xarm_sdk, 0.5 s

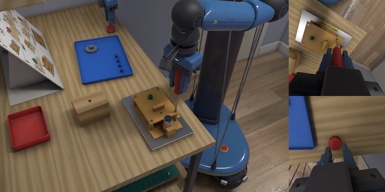R 20 -517 55, 0 0 -100, -69 -72 0, 30. L 466 -86 175, 0 0 -100, 43 90 0, 27. Base. Camera 1045 14 723, -66 -23 -72, -34 94 0
right.set_servo_cartesian([19.7, -516.5, 54.8, 179.9, -0.1, -43.8])
right.set_gripper_position(271)
left.set_servo_cartesian([466.0, -85.7, 175.2, 179.9, 0.1, 154.3])
left.set_gripper_position(242)
base.move(0.0, 0.0, 0.0)

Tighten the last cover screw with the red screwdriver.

right.set_servo_cartesian([20.1, -516.7, 54.7, 179.9, 0.0, -43.9])
left.set_servo_cartesian([466.1, -85.7, 180.9, 179.9, 0.1, 175.0])
left.set_gripper_position(3)
base.move(0.0, -0.1, 0.0)
